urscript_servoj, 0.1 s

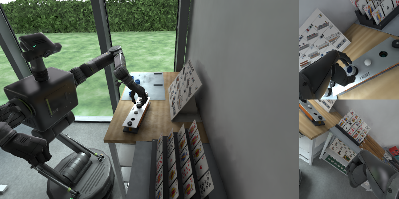R joints 121 93 -78 137 -82 80 -152, 344 -307 167, 0 0 -100, 94 33 0, 0, tips 21 44 80, 17 48 125, 6 43 74, -10 40 66, -22 39 59. L joints 129 61 -115 124 68 -70 74, 486 242 88, -1 -1 -100, -100 -9 1, 38, tips 15 -20 124, 24 -73 125, 6 -73 125, -10 -40 66, -21 -39 60. Torso joints 181. Base. Camera 837 -506 654, -29 78 -55, 94 33 -3
servoj([2.1170, 1.6292, -1.3638, 2.3959, -1.4354, 1.4039, -2.6571]) # right
rq_move(255) # right
set_thumb([0.021, 0.044, 0.080]) # right
set_index([0.017, 0.048, 0.125]) # right
set_middle([0.006, 0.043, 0.074]) # right
set_ring([-0.010, 0.040, 0.066]) # right
set_little([-0.022, 0.039, 0.059]) # right
servoj([2.2596, 1.0575, -2.0014, 2.1720, 1.1846, -1.2218, 1.2856]) # left
rq_move(154) # left
set_thumb([0.015, -0.020, 0.124]) # left
set_index([0.024, -0.073, 0.125]) # left
set_middle([0.006, -0.073, 0.125]) # left
set_ring([-0.010, -0.040, 0.066]) # left
set_little([-0.021, -0.039, 0.060]) # left
set_torso([0.181])
set_base([0.000, 0.000, 0.0000])

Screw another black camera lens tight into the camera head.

servoj([2.1111, 1.6309, -1.3705, 2.3972, -1.4420, 1.3970, -2.6583]) # right
set_middle([0.006, 0.043, 0.075]) # right
servoj([2.2376, 0.8715, -1.9974, 2.1305, 1.1995, -1.5345, 1.8360]) # left
set_middle([0.006, -0.074, 0.125]) # left
set_torso([0.183])
set_base([0.000, 0.000, -0.0002])
